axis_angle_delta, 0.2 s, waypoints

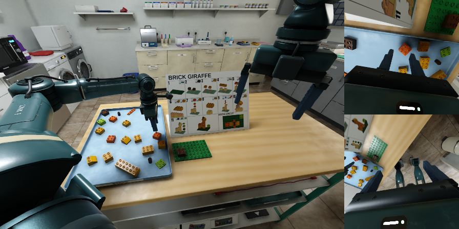R 443 6 315, 0 0 -100, 0 -100 0, 110. L 460 368 74, 6 -9 -99, -81 -58 0, 43. Base. Camera 103 47 483, 68 43 -59, 54 -84 0

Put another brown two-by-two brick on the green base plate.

right position: 0.0 0.0 0.0
left position: 2.8 4.1 0.1; rotation: 0.73 0.29 -0.62 3.2
base: 0.0 0.0 0.0
